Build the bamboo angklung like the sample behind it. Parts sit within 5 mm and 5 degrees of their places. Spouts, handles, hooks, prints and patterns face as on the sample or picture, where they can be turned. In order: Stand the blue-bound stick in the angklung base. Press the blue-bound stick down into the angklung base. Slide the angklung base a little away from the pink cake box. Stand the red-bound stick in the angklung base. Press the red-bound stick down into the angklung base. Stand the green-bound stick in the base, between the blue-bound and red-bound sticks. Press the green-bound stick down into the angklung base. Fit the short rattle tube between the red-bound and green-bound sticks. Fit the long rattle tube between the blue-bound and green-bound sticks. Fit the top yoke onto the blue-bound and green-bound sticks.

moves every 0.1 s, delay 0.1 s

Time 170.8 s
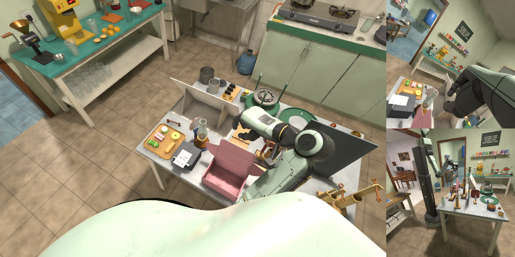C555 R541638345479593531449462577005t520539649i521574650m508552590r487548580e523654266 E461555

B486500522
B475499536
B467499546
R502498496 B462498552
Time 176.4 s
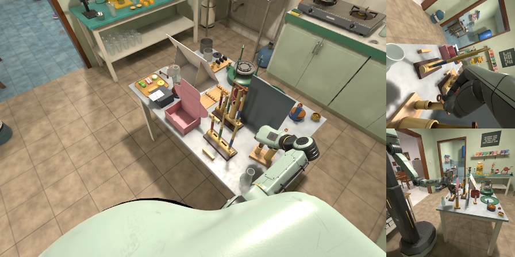C555 R585694368525586544418495557005t520539649i521574650m508552590r487548580e533647274 E461555

hold
hold
hold
hold
R502504501
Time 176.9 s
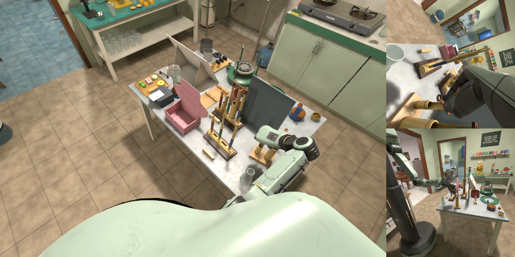C555 R585693368525586544418495557005t520539649i521574650m508552590r487548580e533647274 E461555

R505508503
R505510504
R504511505
R503511505
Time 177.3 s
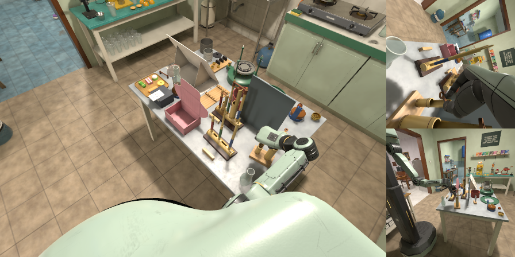C555 R587698369525587543418495557005t520539649i521574650m508552590r487548580e535645276 E461555

R503508505
R501504502
hold
Rt500502500i500499500
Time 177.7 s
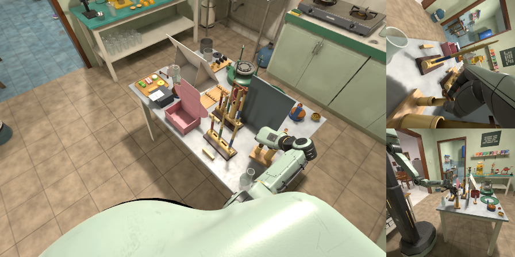C555 R588700371525586544418495557005t520539649i521574650m508552590r487548580e536644277 E461555

Rt500505500i501496500
hold
Rt500504500i501495500
Rt500504500i500496500
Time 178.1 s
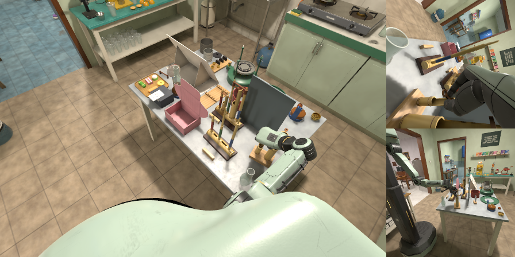C555 R588700371525586544418495557000t520543649i522570650m508552590r487548580e536645277 E461555

Rt500504500i500495500
Rt500503499i500497499m500500499
Rt501508497i502491497m500500497r500500497
Rt502514494i503486494m500499496r500500496
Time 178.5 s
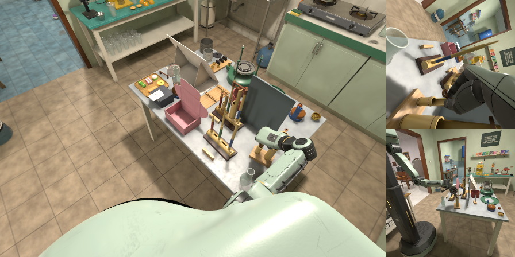C555 R588700371525586544418495557000t520545649i522567650m508552589r487548579e536645277 E461555

Rm500500496
Rt502515495i502486495m500500496r500500497
R500500500m500500496r500500497
R500499500m500500496r500500497
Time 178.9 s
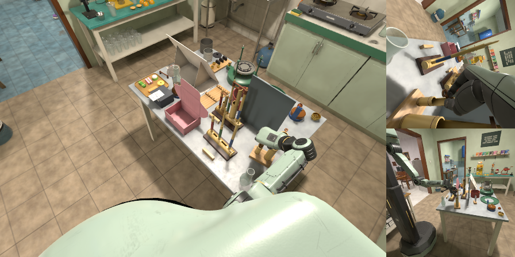C555 R588700371525586544418495557000t520546648i523567650m508552583r487549574e536644277 E461555

R500495500m500500496r500501497
R500490500m500500496r500501497
R500483500
R500479500m500501497r500501497
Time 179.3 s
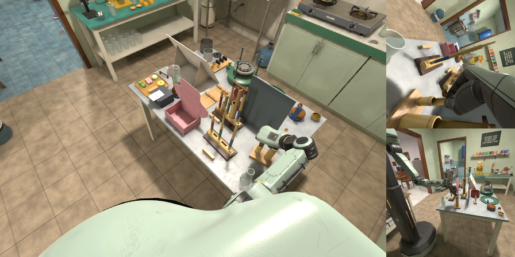C555 R588696371525586544418495557000t520546648i522567650m508552579r487549571e536645277 E461555

R500481500
R499486500
R500493500m500501499r500502499
R500498500
